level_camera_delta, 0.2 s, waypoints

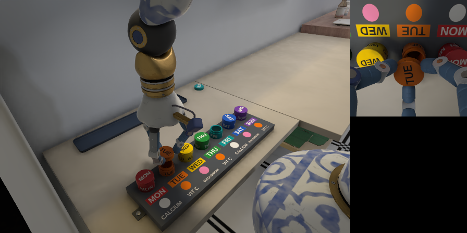R -39 324 352, 0 100 1, -97 0 -23, 32, tips 0 -24 146, 22 13 147, -20 12 146. Base. Camera 395, -3 56 83, 100 5 0

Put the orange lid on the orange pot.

R498502493499500500485t500512495i484490493m515491492 B500500500
